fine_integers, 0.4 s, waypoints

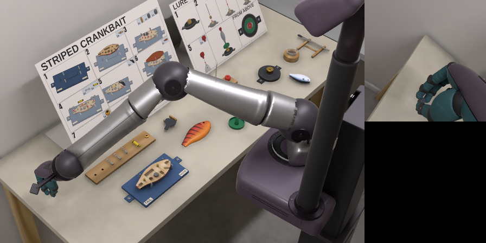R 615 419 55, 1 0 -100, 99 -11 1, 3, tips 15 36 124, 23 54 125, 6 56 125, -10 41 61, -22 40 55. Base. Camera -303 1023 1408, 41 -57 -71, -80 -59 1
61548,41884,5543,23339,20950,76,347,1522,3637,12401,2347,5382,12532,585,5587,12531,-954,4118,6118,-2162,4003,5548,0,0,0

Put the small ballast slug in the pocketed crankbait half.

53616,32440,6885,23356,20936,-11,0,1422,4038,12301,2330,5216,12459,576,5368,12429,-1054,4118,6018,-2062,4003,5448,-4,-3,0
